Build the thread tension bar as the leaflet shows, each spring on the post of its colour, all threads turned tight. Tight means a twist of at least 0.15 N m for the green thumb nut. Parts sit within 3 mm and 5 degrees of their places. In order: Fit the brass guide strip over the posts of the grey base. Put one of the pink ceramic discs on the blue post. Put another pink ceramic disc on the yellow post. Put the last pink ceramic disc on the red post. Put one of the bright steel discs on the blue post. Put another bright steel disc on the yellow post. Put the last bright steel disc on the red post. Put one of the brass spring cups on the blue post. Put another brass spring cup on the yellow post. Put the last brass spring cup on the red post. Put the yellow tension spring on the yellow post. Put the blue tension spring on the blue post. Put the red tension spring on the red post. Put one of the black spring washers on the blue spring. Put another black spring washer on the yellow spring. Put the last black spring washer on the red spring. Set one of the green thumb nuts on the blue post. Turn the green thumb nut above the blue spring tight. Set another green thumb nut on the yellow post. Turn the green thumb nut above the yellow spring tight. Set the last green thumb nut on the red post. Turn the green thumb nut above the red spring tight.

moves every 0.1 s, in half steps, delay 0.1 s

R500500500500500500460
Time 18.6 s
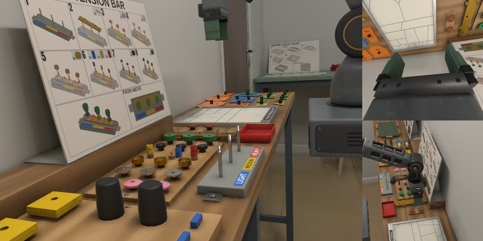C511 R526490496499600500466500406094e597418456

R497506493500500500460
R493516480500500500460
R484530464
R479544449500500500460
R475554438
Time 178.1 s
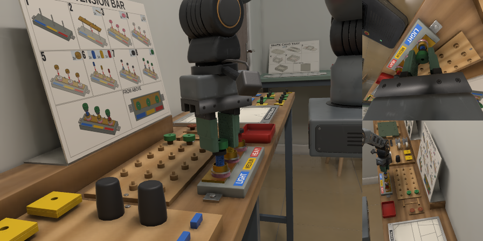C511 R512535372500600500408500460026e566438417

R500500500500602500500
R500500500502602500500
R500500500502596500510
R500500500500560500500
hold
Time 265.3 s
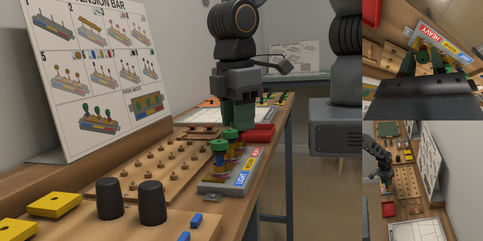C511 R525536405500600504546503411036e576426433

R498500502500398500500
R498500500500398500500
R500500500498398500500
R500498500498398500500
R500498500500400500500
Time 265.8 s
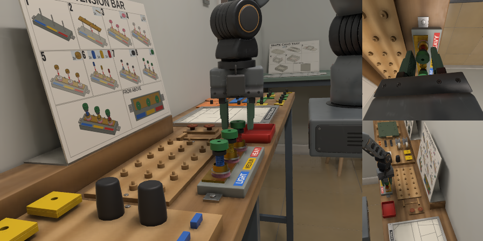C511 R525536405497600502599503489036e577425433

R500500500500398500500
R500500500500398500500
R500500500500398500500
R500500498498398500500
R500500498498398500500
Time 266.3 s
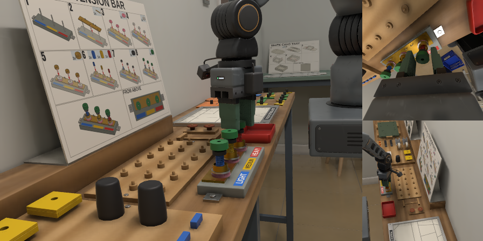C511 R525536405497600499564503577036e577425434

R500500500500398500500
R500500500500404500494
R500500500500442500500
hold
R500500500500498500500
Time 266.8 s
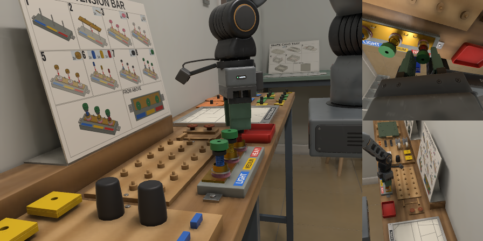C511 R525536405499600497494503600036e577425434

hold
R500500500500500500494
hold
R500500500500500500494
hold
R500500500500500500494
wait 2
R500500500500544500500
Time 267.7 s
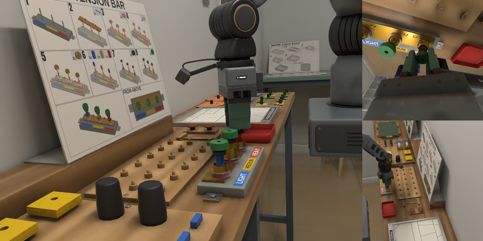C511 R525536405499600497494503600026e577425434

R500500500500588500500
R500500500500600500500
R500500500500600500500
R500500500500602500500
R500500500502602500500
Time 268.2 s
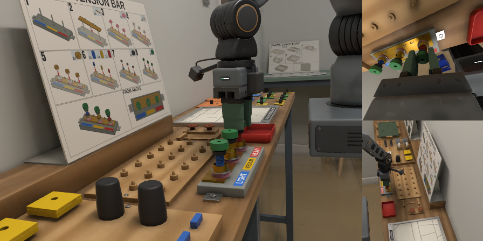C511 R525536405497600498562503579026e577425434

R500500500502602500500
R500500500500602500500
R500500500500600500500
R500500500502602500500
R500500502502602500500
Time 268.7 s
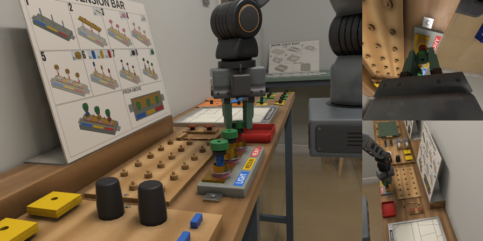C511 R525536405497600502599503483026e577425433

R500500502502602500500
R500500502502604500500
R500500502502602502500
R500500502502600500500
R500500502502600500500
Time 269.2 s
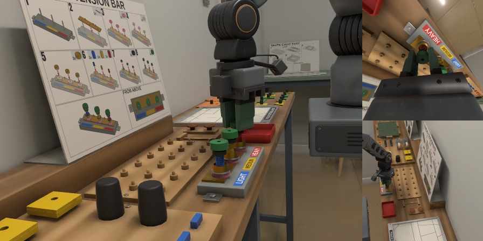C511 R525536405500600503549502413026e576426433

R502500500502602500500
R502500500504602501500
R502500500504602501500
R502500500502600498500
R502500500502600498500
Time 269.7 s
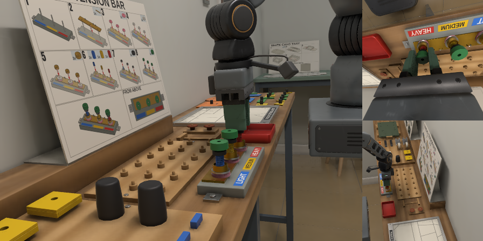C511 R525536405502600501455502411026e576426433

R502500500502602498500
R502500500502602498500
R502500500502602498500
R502500500502602498500
R502500500502604498500
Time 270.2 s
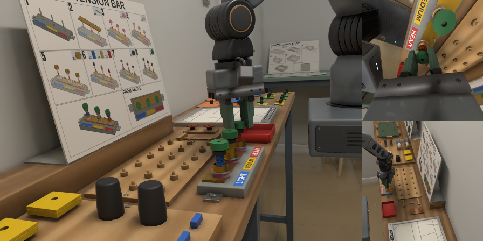C511 R525536405503600498401502487026e576426434

R502500500500602498500
R502500500500596498510
R502500500500558498500
hold
hold
